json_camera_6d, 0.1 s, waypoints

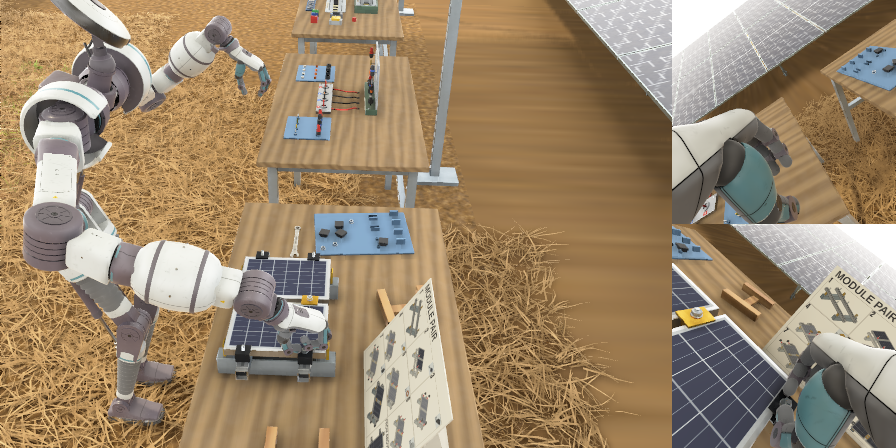R -74 309 1528, -2 83 56, 97 -12 22, 5, tips 24 40 133, 26 77 136, 9 54 92. L -319 -509 2404, -2 82 57, -100 -3 2, 40, tips 21 -28 153, 33 -89 155, 9 -88 155. Base. Camera 1232, 2 -83 -56
{"right": {"position": [-0.074, 0.309, 1.528], "rotation": [-0.252, -0.550, 0.796, 0.967, -0.123, 0.221], "gripper": 0.005, "thumb": [0.024, 0.040, 0.133], "index": [0.026, 0.077, 0.136], "middle": [0.009, 0.054, 0.092]}, "left": {"position": [-0.319, -0.509, 2.404], "rotation": [-0.031, 0.568, -0.823, -0.999, -0.032, 0.015], "gripper": 0.040, "thumb": [0.021, -0.028, 0.153], "index": [0.033, -0.089, 0.155], "middle": [0.009, -0.088, 0.155]}, "base": [0.000, 0.000, 0.000]}

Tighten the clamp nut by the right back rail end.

{"right": {"position": [-0.072, 0.311, 1.529], "rotation": [-0.448, -0.512, 0.733, 0.894, -0.235, 0.382], "gripper": 0.000, "thumb": [0.024, 0.045, 0.133], "index": [0.027, 0.071, 0.135], "middle": [0.009, 0.054, 0.093]}, "left": {"position": [-0.318, -0.509, 2.404], "rotation": [-0.031, 0.568, -0.823, -0.999, -0.033, 0.015], "gripper": 0.040, "thumb": [0.021, -0.028, 0.153], "index": [0.034, -0.089, 0.155], "middle": [0.009, -0.088, 0.155]}, "base": [0.000, 0.000, 0.000]}
